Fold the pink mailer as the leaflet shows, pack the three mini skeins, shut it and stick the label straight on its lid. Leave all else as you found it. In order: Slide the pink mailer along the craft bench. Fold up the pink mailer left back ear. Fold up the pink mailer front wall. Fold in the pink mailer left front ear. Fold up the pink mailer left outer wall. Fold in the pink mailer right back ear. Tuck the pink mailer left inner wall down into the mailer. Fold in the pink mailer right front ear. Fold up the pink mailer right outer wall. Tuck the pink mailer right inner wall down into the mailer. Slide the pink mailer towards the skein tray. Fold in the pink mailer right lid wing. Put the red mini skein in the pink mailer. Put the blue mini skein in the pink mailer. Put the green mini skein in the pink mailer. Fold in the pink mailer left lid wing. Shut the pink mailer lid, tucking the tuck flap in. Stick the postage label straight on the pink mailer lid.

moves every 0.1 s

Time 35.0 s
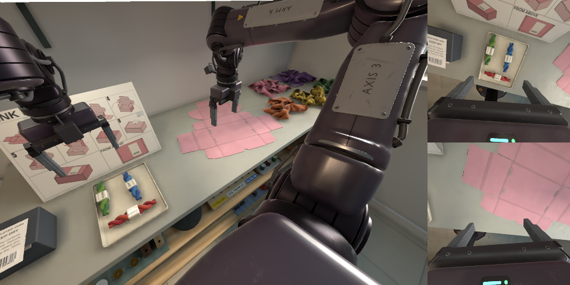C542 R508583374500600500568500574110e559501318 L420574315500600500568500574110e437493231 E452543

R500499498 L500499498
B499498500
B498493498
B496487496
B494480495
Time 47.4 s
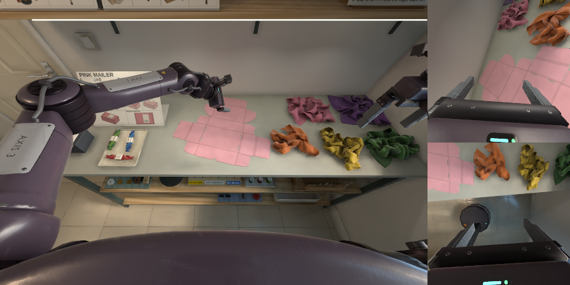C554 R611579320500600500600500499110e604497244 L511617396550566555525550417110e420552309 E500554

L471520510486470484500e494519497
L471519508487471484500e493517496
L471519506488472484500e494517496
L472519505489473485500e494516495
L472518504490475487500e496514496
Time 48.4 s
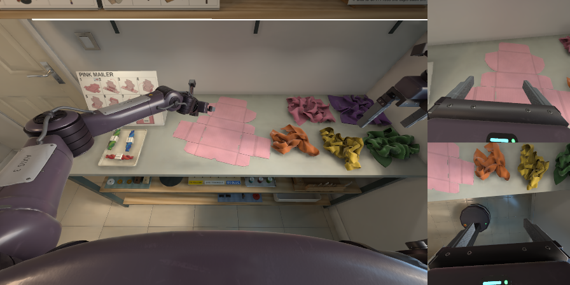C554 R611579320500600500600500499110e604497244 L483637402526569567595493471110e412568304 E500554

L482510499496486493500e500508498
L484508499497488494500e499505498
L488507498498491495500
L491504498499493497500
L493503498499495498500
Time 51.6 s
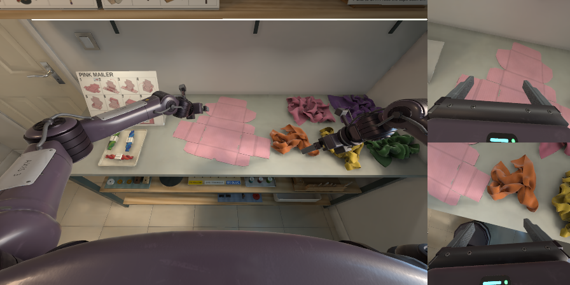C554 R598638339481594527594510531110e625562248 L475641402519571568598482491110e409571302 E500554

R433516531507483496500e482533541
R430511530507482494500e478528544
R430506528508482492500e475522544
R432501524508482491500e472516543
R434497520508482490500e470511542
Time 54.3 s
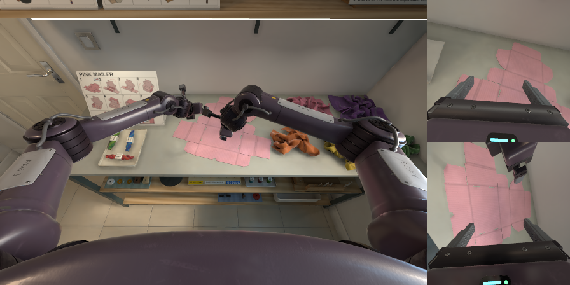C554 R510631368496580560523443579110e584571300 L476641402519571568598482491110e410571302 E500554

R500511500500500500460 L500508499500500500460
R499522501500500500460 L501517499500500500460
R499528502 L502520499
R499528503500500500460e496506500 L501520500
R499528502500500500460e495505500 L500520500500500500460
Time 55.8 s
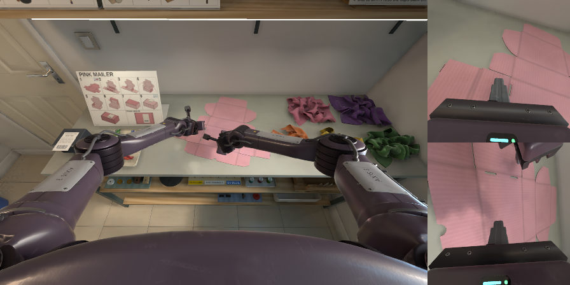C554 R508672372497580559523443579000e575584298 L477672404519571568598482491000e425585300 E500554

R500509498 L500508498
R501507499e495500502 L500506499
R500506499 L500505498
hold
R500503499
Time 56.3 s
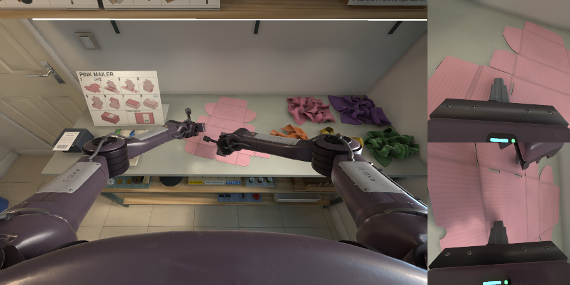C554 R508675373496580560523442578000e573585299 L477675404520570569598481491000e428587301 E500554

L499504498
hold
R500503498 L499504496498500501500
R499503493500499500500 L496504490497501500500
R498502485499497500500 L493504483496501499500
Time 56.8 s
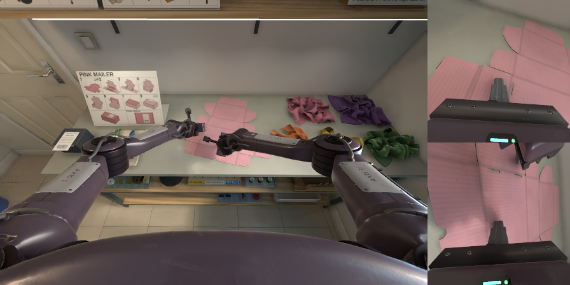C554 R508675372496580560523442578000e574585299 L477675403520570568598481491000e426587300 E500554

R495502475499496500500 L489504472494501499500e475495496
R493503468499495500500 L486504463492501499500
R492504466499495500500 L484504460491502499500
R492504467499495500500 L485505461491502498500
R492504467498495500500 L486505462492501498500
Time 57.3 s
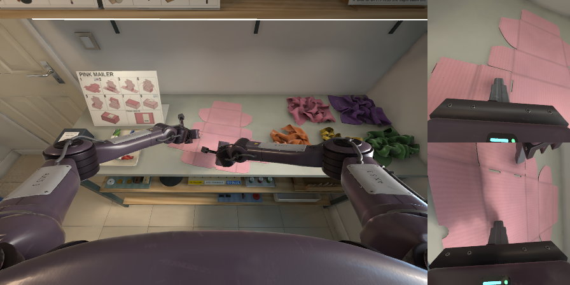C554 R504675359491579561516441579000e580585296 L470675387525577559597476490000e409584296 E500554

R493504468498495500500e504500498 L487505462491501498500e477494490
R493504467498495500500e503499499 L487505460491502498500e478493489
R493504467498495500500 L487505460491502498500e479494487
R493504467499495500500 L487505460491502498500
R493504467499495499500 L487505460492502498500
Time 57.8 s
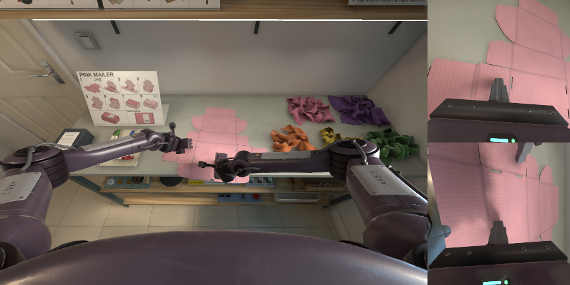C554 R500675343486579560510441580000e583584295 L464675368530582548595471491000e395581288 E500554

R493504467498495499500 L487505460492502497500
R492504467498495500500 L487504460491502497500
R492504467498494500500 L487504460491502497500
R493504469498495500500 L488505461492502497500e485492487
R494504474498496500500 L490504467493501498500
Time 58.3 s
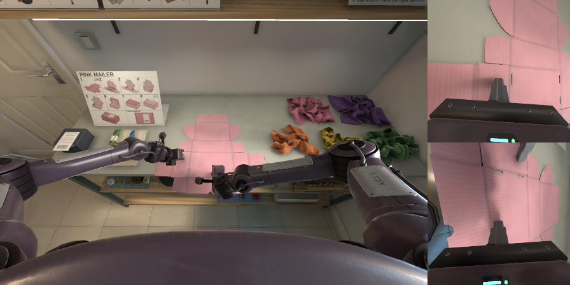C554 R496675327481579558502442581000e583585295 L458675349537585537593463492000e384577279 E500554

R496503480499497500500 L493504475495501499500
R498503489499498500500 L497504486
R500503496 L499504494
L500503497498500501500
hold
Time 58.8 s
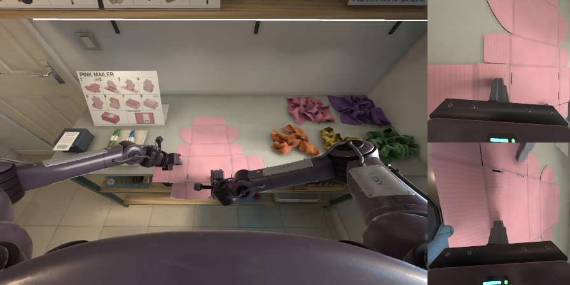C554 R495676323479580557500442581000e583585295 L456676344538586533592462493000e382576277 E500554

hold
L498492499
R501504498 L494482503499499498540
R501503499 L483476514500494489540
L473474523500488479540
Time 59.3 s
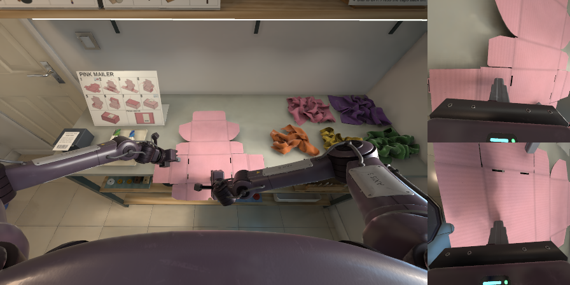C554 R495676323479580556500442582000e583585295 L454671345541585533591458495000e379573274 E500554

L468476529500486475540
L472481533501486474540
L484491536501485474540
L497501539501485474540
L507506539501486474534
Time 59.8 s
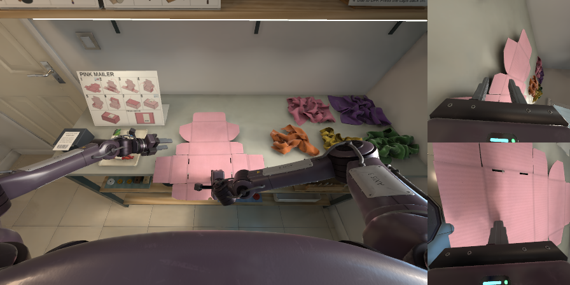C554 R496676323479580556500442582000e584585295 L441662366566556549555419518051e380578270 E500554

L514507536500486476500
L523506534500490484500e533529520
L532504534501495492500e536520527
Re498498502 L538501535501498497500e539514530
R501498500 L538501531e539509529
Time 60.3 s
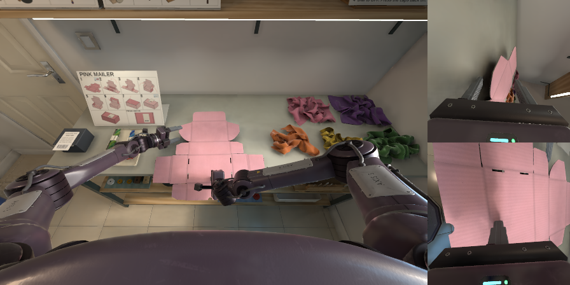C554 R495676323479580556500442582000e583584295 L454666386571537559529407524070e397592281 E500554

R501489504502500500500 L524499518
R500480511504500500500 L508499504
R497484519506500500500
R495494526506500500500
R495499530505499500500
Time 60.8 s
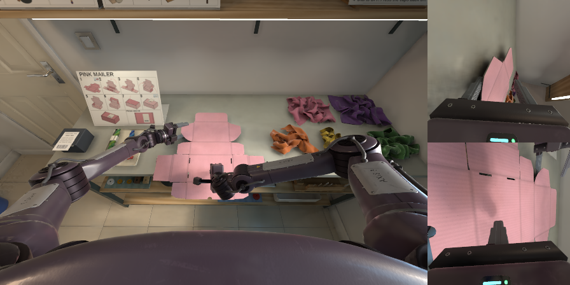C554 R494671331479576562499437577000e582582297 L460665391571538560529407524070e403593285 E500554

R496500529505500500500e488494508 L501499500
R499505517
R500509505
R501510498
R501509498
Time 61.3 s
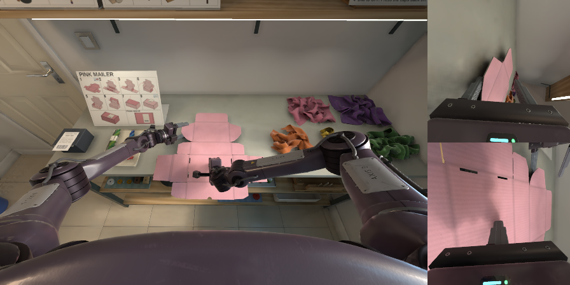C554 R493674339480573565499433575000e578581298 L460666391571538560529407524070e403593285 E500554

R501509498
R501510498
hold
R501507498
R501507498499499500500
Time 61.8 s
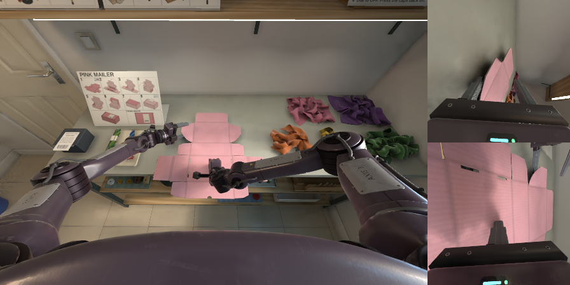C554 R493676340480572566500432574000e577582299 L460666391571538560529407524070e403593286 E500554

hold
L501499499
L502498498502501500495
L506492495511507502500
L509486490521514503489
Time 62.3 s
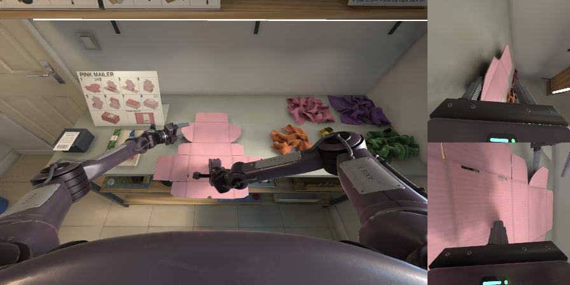C554 R493676340479572566499432573000e577582300 L461664390575532558532406511062e403593286 E500554

L507483486523517502500
L503483484521518501494
L499485483520519502500
L498486483519519503496
L499486483518518505500
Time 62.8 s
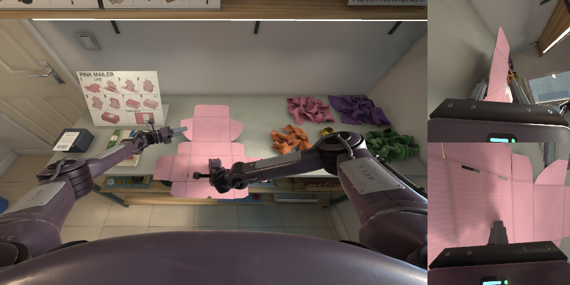C554 R493676340479572566499432573000e577582299 L461657382590517541532411466050e405593287 E500554

L499487483518518506496
L498489483518519507500
L499489483518519508497
L499489482517518509500
L499490481517518509500
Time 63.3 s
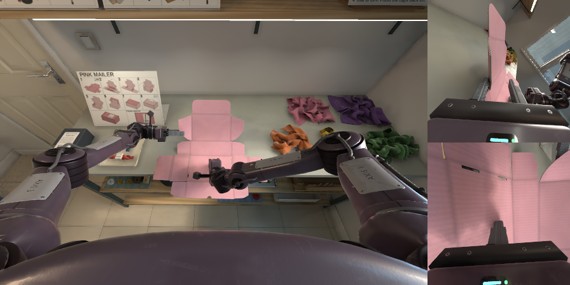C554 R493676340479572566499432573000e577582299 L460650372597522511523437426044e405586292 E500554

L499491480518517510500
L500491479518517511500
L500492478518516512500
L500494477518516512500
L500496475518515513500
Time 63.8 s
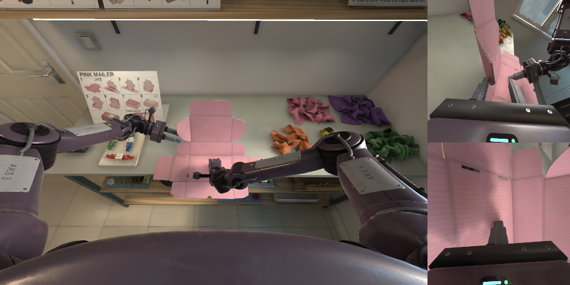C554 R493676340479572566499432573000e577582299 L459647361590543493507471404044e398568296 E500554

L499498474518514513500
L498501472518512513500e493456502
L498504470520511513500e488463493
L499507468522510511500e481476484
L499509467524509508500e477490479
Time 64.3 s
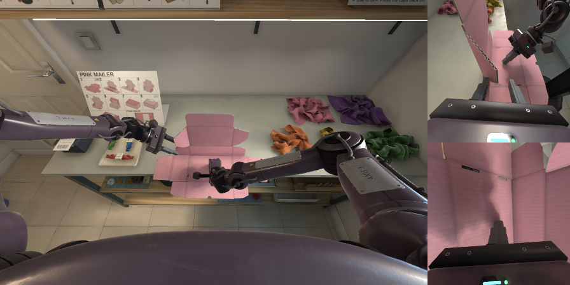C554 R493676340479572566499432573000e576582299 L458649346576564498489510401044e390547293 E500554

L499513468525508506500e478497477
R501507498 L499514471523506506500e480504478
L501509483514504504500e488506486
L502501496503501501512
L502494510488498497500e504508506
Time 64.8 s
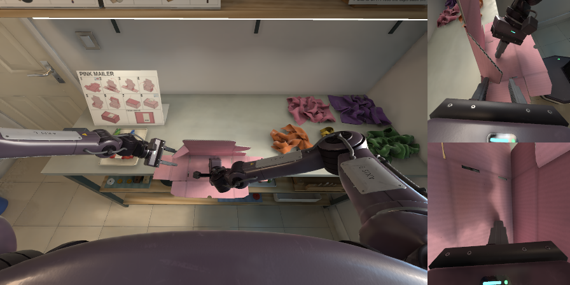C554 R493675341479572566499432573000e577582300 L457652337573568510482533407044e382546284 E500554

L503487521477496494518e509515512
L503487527473494493500e514522516
L504489529472491493500e518526519
L505492530474489491500e521528519
L506496531476487490500
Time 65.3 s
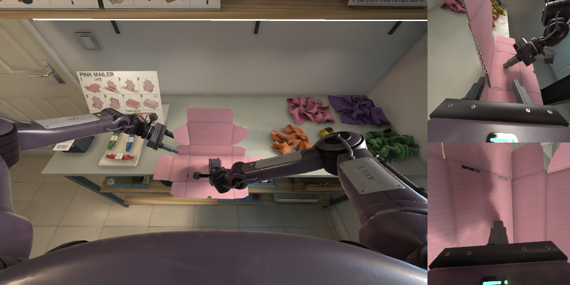C554 R493676340479572566499432574000e577582299 L458647351581558491497490401062e389558291 E500554

L505501531476487492500
L503504530475489494500
L503505523480493497500
L503505516486496499500
L501504512488497500500
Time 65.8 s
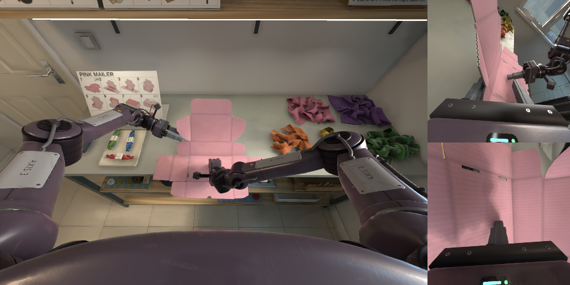C554 R493676340479572566499432574000e577582299 L460649366588545485511449415062e407571301 E500554

L500505512488496500500
L499506509494498501500
L495510501508502505500
L490513496518505508500
L486514494522506508500
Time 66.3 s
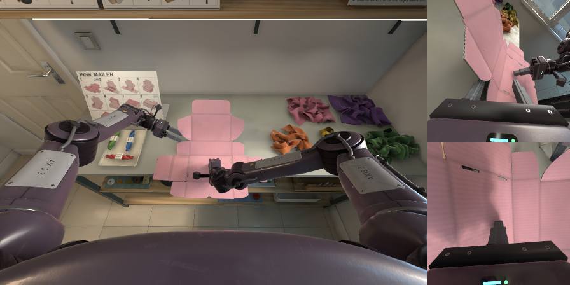C554 R493676340479572566499432573000e576582299 L457655368584552487512458410062e414574303 E500554

L487516494522506509500
L489518493522506509500
L492518493522506509500
L494519492522506509500
L497520490519506507500
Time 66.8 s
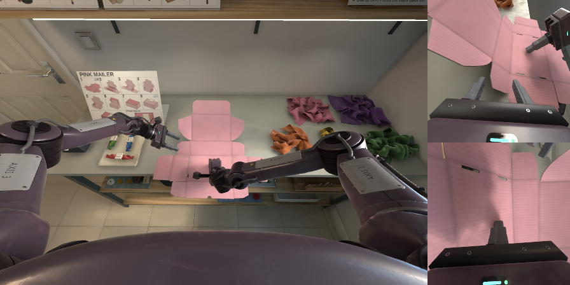C554 R493676340479572566499432573000e577582300 L452665364574567503504500400062e399568297 E500554

L501524484513504505500
L503522484507502503500
L503512489503501501500
L504508490
hold
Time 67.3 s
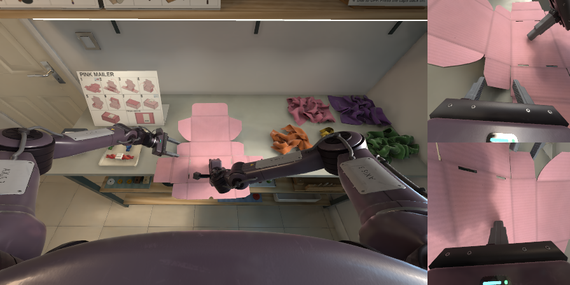C554 R493676340479572566499432574000e577582300 L452672361571569511503513401063e395570294 E500554

hold
hold
L497499496
L489497498496502501500
L484502496492502503500
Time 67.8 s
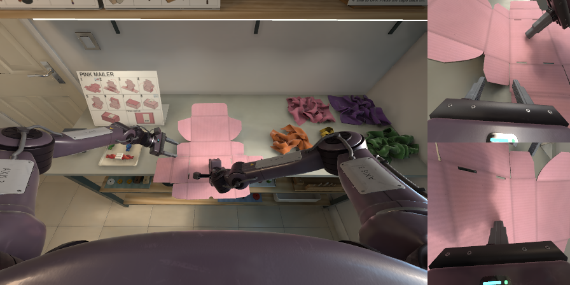C554 R493676340479572566499432574000e577582300 L448671361571570507501509400062e395569294 E500554

L484506493489501504500
L490506493492500503500
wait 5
L501499500
hold
hold
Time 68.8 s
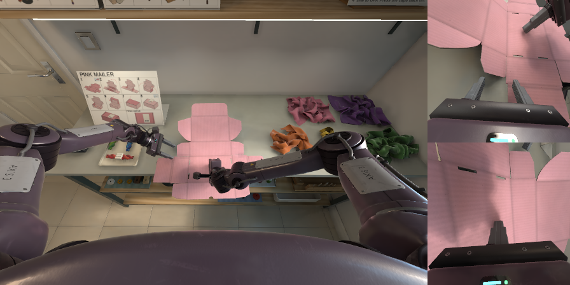C554 R493676340479572566499432574000e577582300 L445673359568573500501500400062e398569296 E500554

hold
L508501499
L515502499501500500500
L514498498502499500500
L509493497504498500500
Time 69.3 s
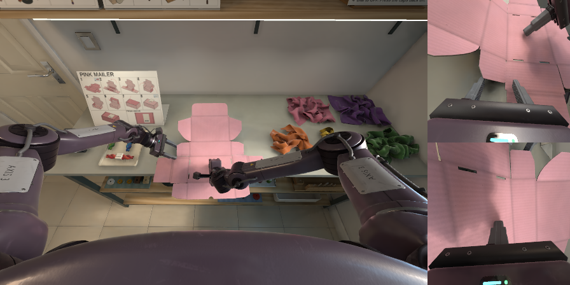C554 R493676340479572566499432574000e577582300 L449673358568573503502502400062e397569296 E500554

L510491495505498500500
L510491491505499501500
L510489480504499506500e484481491
L510487470503498510500e480478487
L513487471502499514500e486484490
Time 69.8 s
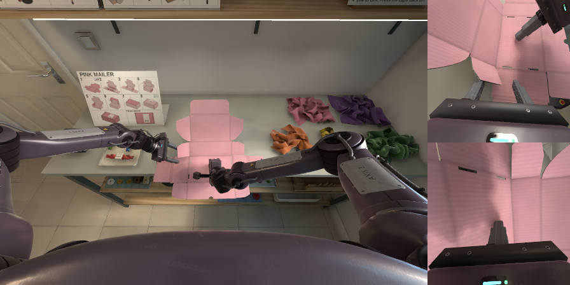C554 R493676340479572566499432574000e577582300 L454667348559580512505511401062e387561290 E500554

L517488477500500517500
L523489486499500516500
L528492493499500513500
L530497498499500510500
L530503502499500507500
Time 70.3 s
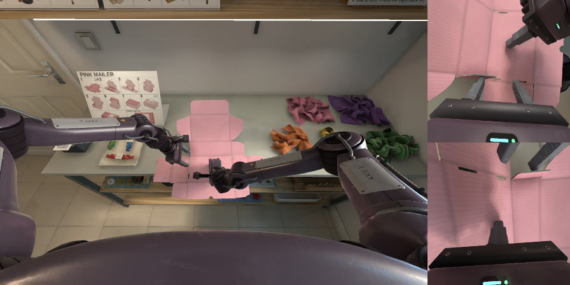C554 R493676340479572566499432574000e577582300 L467663343538592511503511401062e392556295 E500554

L528509507500500505500
L525513509500500505500e533507521
L520518511e529509516
L515520511
R501507500499500500500 L507513507
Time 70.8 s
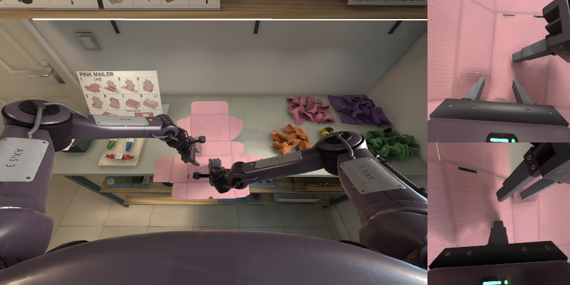C554 R493675340479572566499432574000e576582300 L478672348532594511503511401062e407560304 E500554

L502500501
L498481489
R500507500498500500500 L496464479500498499460
R500508500491500499500 L495460472502492495460e464480480
R500509501484500499500 L495466468504485490460
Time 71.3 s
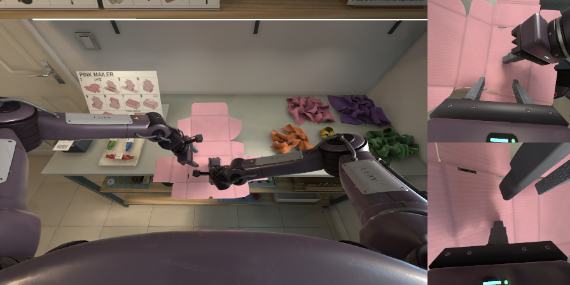C554 R492676340480577560499439579000e577583299 L477658339536592516512513402062e398555299 E500554

R500510501481500499500 L493481462504481487500
R501510501481500499500 L492495457504479485500
R501511501481500499500 L492504454505478485460
R501511501481500499500 L492507454505478485465e471519453
R501511501482500499500 L493509456505479486500e479518459
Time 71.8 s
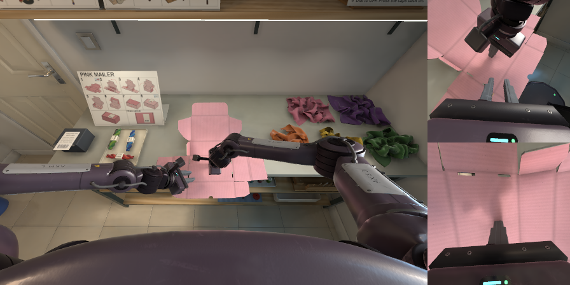C554 R493676341481594530498469595000e575586299 L473657315548578541553512416022e376562276 E500554

R501512501483501499500 L493510459505480486500e488520468
R501513500483501499500 L494515462505481487500
R501514500483500499500 L495520467505481487500
R501513500487500499500 L496526470504483489500e514545492
L497533471504486491500e517550484
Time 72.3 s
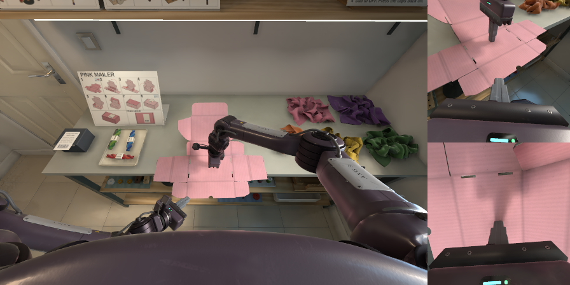C554 R493677342483599503499497600000e564584303 L470668295546563563580502440000e376579265 E500554

L503538481503490494500e519547479
L512543497e521539487
L519536517
R501513500 L525520533
L521507532
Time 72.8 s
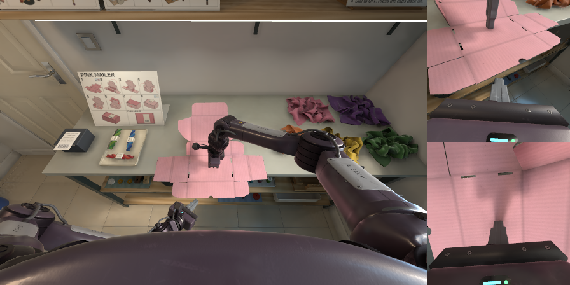C554 R493677342483599503499496600000e563584303 L478685302544560567584501445000e388598263 E500554

L510501516
hold
hold
hold
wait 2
L499501501
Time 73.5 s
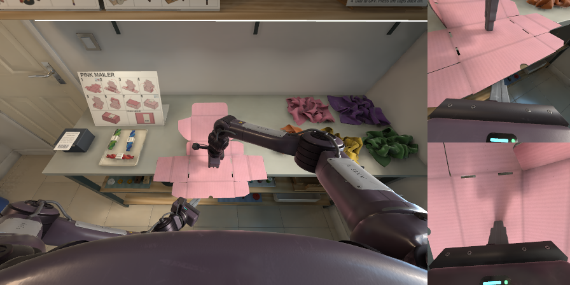C554 R493677342483599503499496600000e563584303 L480685303544560567583500445000e389598265 E500554

hold
hold
hold
L500488502498503501500
L500477503497506501500
L500472507498507501500e483474507
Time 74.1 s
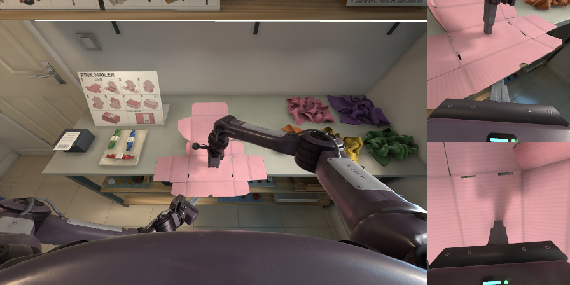C554 R493677342483599503499496600000e563584303 L479680304546562563581500441000e385594265 E500554

L502472509498508502500
L502472512496510503500
L501473514495511504500
L500475519494512506500
L500479523493512507500
